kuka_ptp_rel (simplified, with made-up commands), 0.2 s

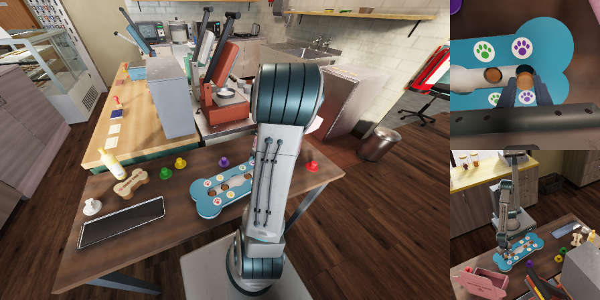R joints 23 15 -15 124 6 41 -48, 379 -229 70, 1 0 -100, 11 -99 0, 28. Torso joints 586. Base. Camera -1 118 638, 66 -28 -69, -39 -92 0

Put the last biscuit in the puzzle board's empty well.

PTP_REL {A1 0.22, A2 1.03, A3 0.24, A4 0.47, A5 0.47, A6 -1.46, A7 -0.38}
GRIP(25.9)
